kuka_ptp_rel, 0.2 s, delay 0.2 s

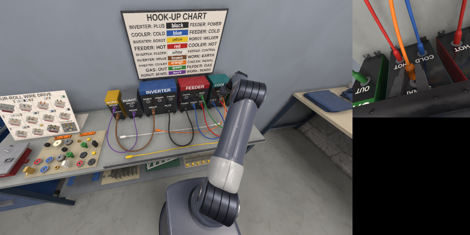R joints 30 58 45 16 56 -38, 686 -307 157, 42 2 -91, -3 100 1, 18. Torso joints 574. Base. Head -8 48. Camera 20 141 718, 66 -9 -74, -14 -99 0

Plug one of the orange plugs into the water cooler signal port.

PTP_REL {A1 -0.44, A2 1.62, A3 -3.21, A4 -0.44, A5 1.48, A6 0.96}
GRIP(0.0)
